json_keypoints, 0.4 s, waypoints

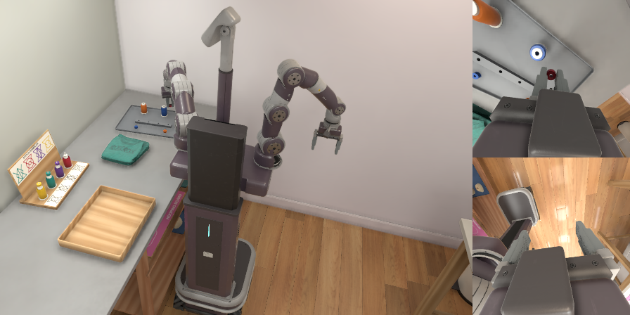R 170 -427 279, 0 0 -100, 0 -100 0, 94. L 557 474 100, 19 11 -98, 51 -86 0, 19. Base. Camera -1285 -294 1316, 76 14 -63, 24 -97 7
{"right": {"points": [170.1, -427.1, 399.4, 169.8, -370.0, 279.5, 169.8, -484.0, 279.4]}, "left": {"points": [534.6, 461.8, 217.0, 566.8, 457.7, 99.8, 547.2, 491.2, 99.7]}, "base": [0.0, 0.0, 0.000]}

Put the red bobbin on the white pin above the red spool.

{"right": {"points": [170.0, -426.9, 399.6, 169.8, -369.9, 279.6, 169.8, -483.9, 279.6]}, "left": {"points": [433.7, 512.7, 257.6, 463.5, 516.8, 140.3, 441.3, 541.3, 140.1]}, "base": [0.0, 0.1, 0.000]}
